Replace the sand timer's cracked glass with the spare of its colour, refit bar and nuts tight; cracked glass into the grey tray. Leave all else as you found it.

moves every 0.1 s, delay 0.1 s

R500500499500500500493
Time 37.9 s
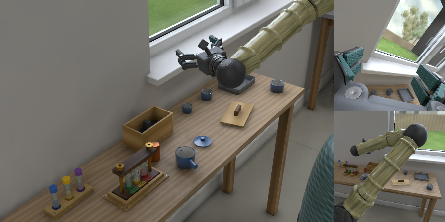C532 R521660606460507591589478541112e639612614

R496503493495503498500
R490508484488509496485
R484512475483513494500e460480476
R482515471479515493492e457474466
R483514468477516495500e460477466
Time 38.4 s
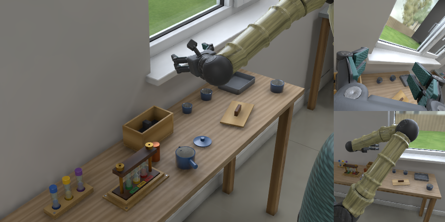C532 R517664601471524593592479534097e628608609

R482515468476516496491e463480467
R482516469476516497500e466491477
R482515468476516499492e470495481
R482516469476516501500e474498484
R482515468476516502492e475506495
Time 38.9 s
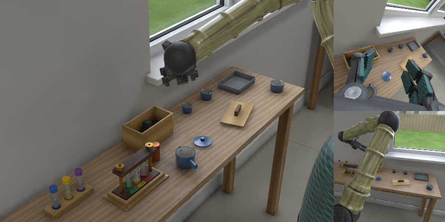C532 R508672583501563577598483513071e608599593

R481515468476516504500e478514505
R481516470476516505492
R482516470476515507500
R481515469477515508493
R482515470479516509500
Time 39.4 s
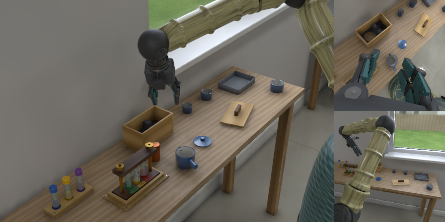C532 R497680565513591540599491488055e596606594

R482514472480515510495
R484512475482513510500
R487510480485511509500
R491507486490507507500e502512513
R497503494
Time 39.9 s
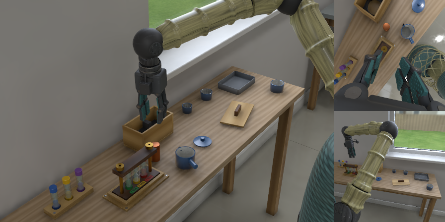C532 R487687550502600502593499463042e593613600

R501501500499501501500
hold
R500500500
R498509503500501500500
R496523507500503500500
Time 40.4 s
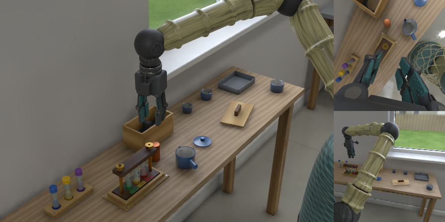C532 R487688549500600500592500461042e593615602

R495536511500506500500
R494544512500507500500
R495543510500505501500
R497539506500503501500e491515508
R499531503
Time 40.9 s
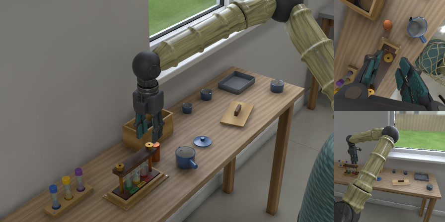C532 R484707554500600500588500453042e589621605

R499522500
R500513499
hold
hold
R500500500
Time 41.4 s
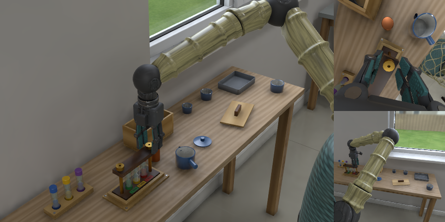C532 R484718555500600500588500452042e587625607

R500500500500500500475
R500500500
hold
R499500499
hold
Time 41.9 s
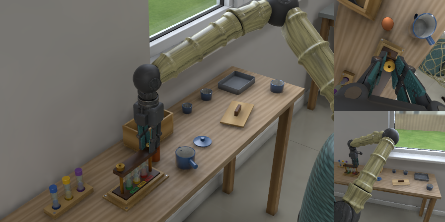C532 R484718555500600500588500452023e587625607

R500500499500486500500
R500500499500464500492
R500500500500450499500
R500500500500447499500e498523515
R500500499500447500500
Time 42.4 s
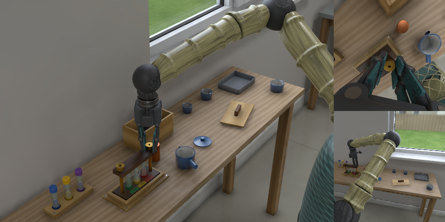C532 R484718555500600500600500506022e586630610

R500500499500447500500
R500500499500446500500
R500500500500447500504
R500500500500448499500e498520509
R500500500500449499500
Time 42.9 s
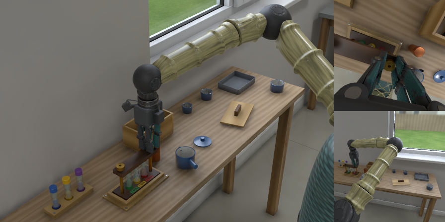C532 R484718555500600500548500588022e585641616

R500500499500449500500
R500500499500449500500
R500500499500449500500
R500500500500449500500e497517506
R500500500500449500500
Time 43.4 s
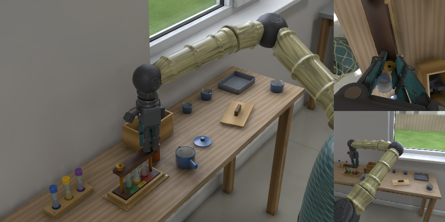C532 R484718555500600500455500589023e584649620

R500500500500449500500
R500500499500449500500
R500500499500449500500e497514504
R500501499500449500500
R500501499501448500500
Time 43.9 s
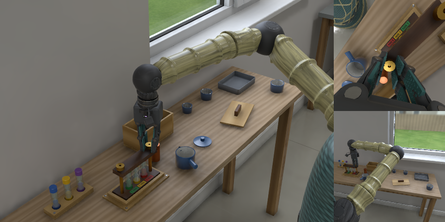C532 R484718555500600500401500513023e583657623

R500501500501448500500e497513502
R500501500500449499500
R500501500500449499500
R500501499500449500500
R500501499500449500512e497512502
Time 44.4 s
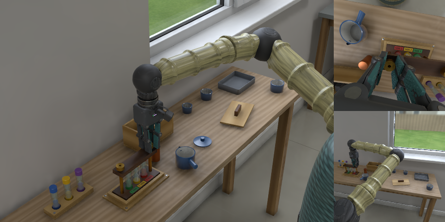C532 R484717555500600500434500425022e582664624

R500501499500462500500
R500501499500483500500
hold
hold
R499500500500514500500
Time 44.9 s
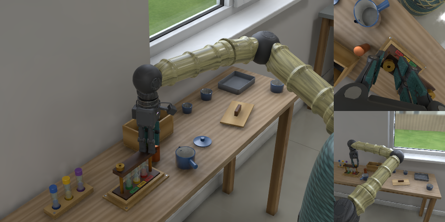C532 R484718555500600500473500404035e581667625

R500499500500535500500
R500499500500547500500e501491498
R500499500500550500500
R500500500500552500500
R500499499500551500500e502490498
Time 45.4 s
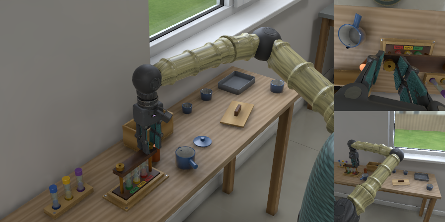C532 R484718555500600500416500446035e582663624

R500500499500551500500
R500500500500551500500
R500499500500551500500
R500499499500552500500e502489497
R500500500500551501500
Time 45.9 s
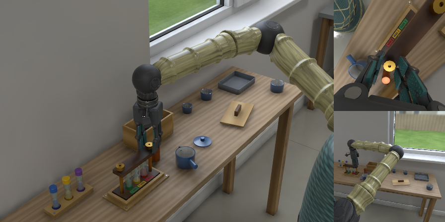C532 R484718555500600500408500540035e583656622

R500500500500551501500
R500499500500551500500
R500499499500551500500e502487495
R500500500500552500500
R500500500500551500500
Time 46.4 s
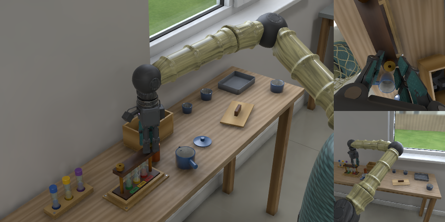C532 R484718555500600500482500598035e584649620

R500499500500551500500
R500499500500551501500e503486495
R500499500500551501500
R500500500500552500500
R500499499500553500500
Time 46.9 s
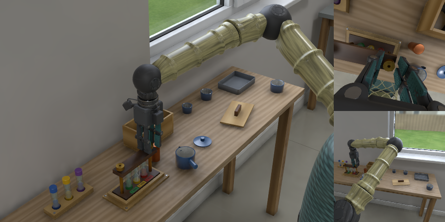C532 R484718555500600500572500570035e585641616

R500499499500553500500
R501499500500554500500e502482490
R500500500500554500500
R500500500500553500500
R500499500500539501500
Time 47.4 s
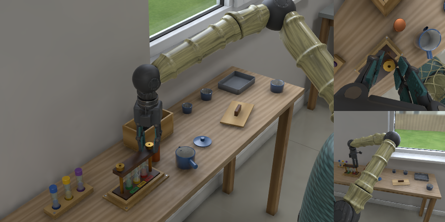C532 R484718555500600500597500475035e586630610

R500499499500517501500
R500500500500504500500
hold
R500500500500500500484
hold
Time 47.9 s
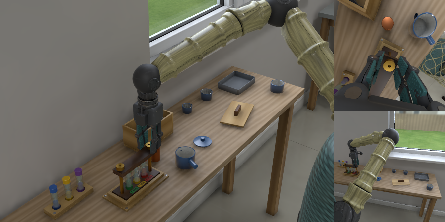C532 R484718555500600500587500451035e587625607

hold
hold
R500500500
R500500500500485500495
R500500500501463499500
R500500500501451499500e498522514
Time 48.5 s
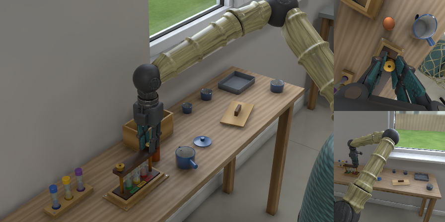C532 R484718555500600500591500459023e587626608

R500500499500447500500
R500500500499447500500
R500500500500447500500
R500500499500447500500
R500500499500447499500
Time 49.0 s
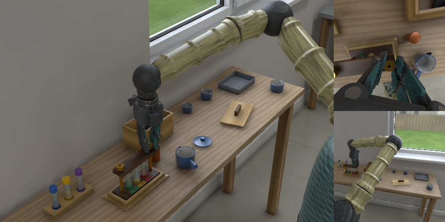C532 R484718555500600500585500553023e586637615

R500500500500448499500e497520509
R500500500500449500500
R500500500500449500500
R500500500500449500500
R500500500500449500500
